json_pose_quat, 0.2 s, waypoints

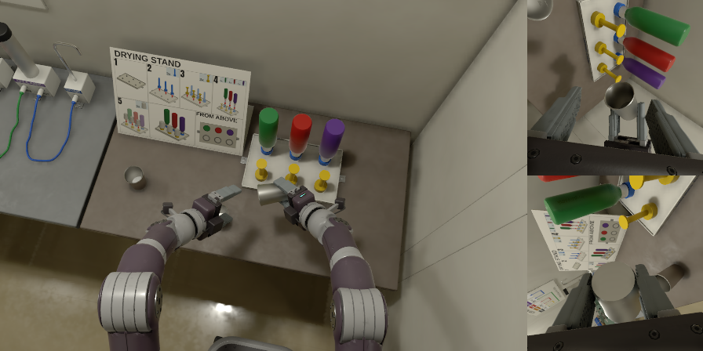R 572 18 1049, 56 61 -56, -47 -33 -82, 50. L 501 141 1075, 64 -48 -60, 61 -15 78, 80. Base. Camera 154 9 2193, 37 5 -93, 19 -98 2
{"right": {"position": [0.572, 0.018, 1.049], "rotation": [0.446, -0.802, 0.371, -0.141], "gripper": 0.050}, "left": {"position": [0.501, 0.141, 1.075], "rotation": [0.424, 0.742, 0.497, 0.147], "gripper": 0.080}, "base": [0.000, 0.000, 0.000]}

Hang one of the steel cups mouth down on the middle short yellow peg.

{"right": {"position": [0.595, 0.015, 1.041], "rotation": [0.405, -0.844, 0.279, -0.212], "gripper": 0.040}, "left": {"position": [0.505, 0.193, 1.052], "rotation": [0.364, 0.793, 0.443, 0.206]}}
